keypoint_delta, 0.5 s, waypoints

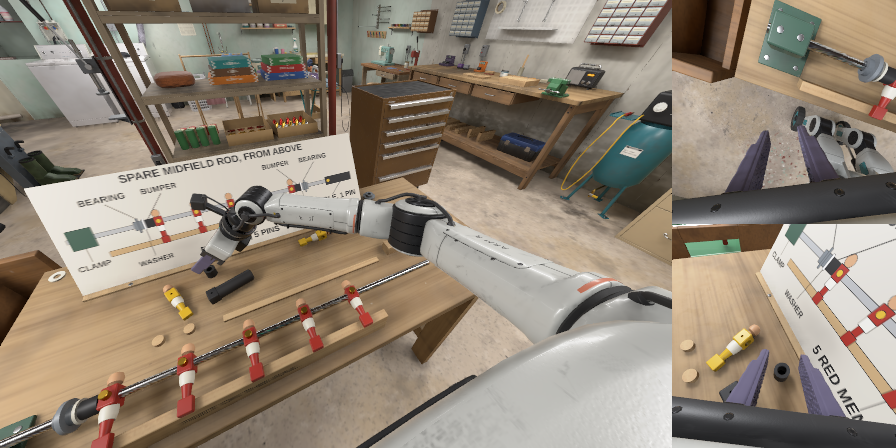R -337 450 364, -70 72 6, 8 0 100, 46. L -450 388 -106, 10 99 -9, 61 1 80, 42. Base. Head -25 42. Camera 1353, 0 67 74, 100 0 0

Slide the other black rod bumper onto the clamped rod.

R498545500498498502499497502 L500500500 B500500500
